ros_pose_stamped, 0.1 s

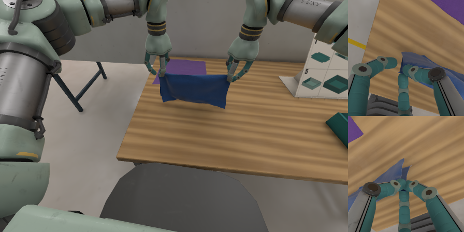R 598 -145 969, 3 0 -100, -87 -50 -3, 0, tips 0 -8 144, 0 2 147, -11 2 145. L 598 141 968, 3 0 -100, 86 -51 2, 12, tips 0 3 143, 22 -12 146, -9 -11 142. Base. Head 9 49. Camera 104 12 1278, 65 10 -75, 15 -99 0
right_pose: {position: {x: 0.5978, y: -0.1452, z: 0.9691}, orientation: {x: -0.866, y: 0.500, z: -0.013, w: 0.009}}
right_gripper: {position: 0.0000}
right_thumb: {thumb_x: 0.0000, thumb_y: -0.0083, thumb_z: 0.1444}
right_index: {index_x: -0.0003, index_y: 0.0016, index_z: 0.1467}
right_middle: {middle_x: -0.0107, middle_y: 0.0023, middle_z: 0.1453}
left_pose: {position: {x: 0.5979, y: 0.1413, z: 0.9685}, orientation: {x: 0.870, y: 0.494, z: 0.013, w: 0.006}}
left_gripper: {position: 0.0123}
left_thumb: {thumb_x: 0.0000, thumb_y: 0.0025, thumb_z: 0.1428}
left_index: {index_x: 0.0223, index_y: -0.0125, index_z: 0.1462}
left_middle: {middle_x: -0.0091, middle_y: -0.0110, middle_z: 0.1422}
base: {forward: 0.0000, left: 0.0000, turn_left: 0.000}
head: {pan: 0.149, tilt: 0.849}

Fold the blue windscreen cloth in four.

right_pose: {position: {x: 0.5854, y: -0.1452, z: 0.9509}, orientation: {x: -0.865, y: 0.499, z: -0.034, w: 0.020}}
right_gripper: {position: 0.0164}
right_thumb: {thumb_x: 0.0000, thumb_y: 0.0064, thumb_z: 0.1358}
right_index: {index_x: -0.0238, index_y: -0.0141, index_z: 0.1253}
right_middle: {middle_x: 0.0119, middle_y: -0.0065, middle_z: 0.1303}
left_pose: {position: {x: 0.5851, y: 0.1411, z: 0.9507}, orientation: {x: 0.869, y: 0.493, z: 0.034, w: 0.018}}
left_gripper: {position: 0.0000}
left_thumb: {thumb_x: 0.0000, thumb_y: -0.0078, thumb_z: 0.1360}
left_index: {index_x: 0.0222, index_y: -0.0125, index_z: 0.1472}
left_middle: {middle_x: -0.0025, middle_y: -0.0016, middle_z: 0.1373}
base: {forward: 0.0000, left: 0.0001, turn_left: 0.000}
head: {pan: 0.152, tilt: 0.850}
